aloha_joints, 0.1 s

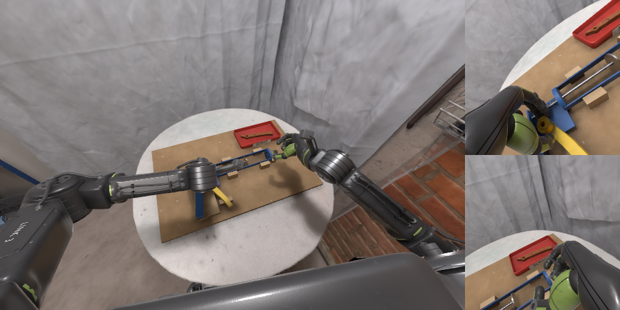R joints 0 49 -15 128 20 -54 96, 468 -222 148, 42 62 -67, 83 -56 -1, 18, tips 17 24 106, 17 70 108, 6 44 74, -10 40 66, -22 39 59. L joints 60 21 -90 111 24 -96 100, 431 28 63, 0 -1 -100, -98 -21 0, 32, tips 15 -23 124, 24 -70 126, 6 -71 125, -10 -40 66, -21 -39 60. Torso joints 423. Base. Head -9 52. Camera 96 -14 625, 61 -10 -79, -16 -99 0
[1.056, 0.374, -1.578, 1.931, 0.412, -1.674, 1.743, 0.34, 0.015, -0.023, 0.124, 0.024, -0.070, 0.126, 0.006, -0.071, 0.125, -0.010, -0.040, 0.066, -0.021, -0.039, 0.060, -0.008, 0.855, -0.256, 2.235, 0.347, -0.934, 1.667, 0.19, 0.017, 0.024, 0.106, 0.017, 0.070, 0.108, 0.006, 0.044, 0.074, -0.010, 0.040, 0.066, -0.022, 0.039, 0.059, 0.423, 0.000, 0.000, 0.000, -0.158, 0.908]

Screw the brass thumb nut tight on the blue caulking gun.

[1.055, 0.375, -1.577, 1.932, 0.412, -1.672, 1.744, 0.34, 0.015, -0.023, 0.124, 0.024, -0.070, 0.126, 0.006, -0.071, 0.125, -0.010, -0.040, 0.066, -0.021, -0.039, 0.059, -0.008, 0.855, -0.256, 2.235, 0.347, -0.934, 1.667, 0.19, 0.017, 0.024, 0.106, 0.016, 0.070, 0.108, 0.006, 0.044, 0.073, -0.010, 0.040, 0.066, -0.021, 0.039, 0.059, 0.423, 0.000, 0.000, 0.000, -0.160, 0.907]
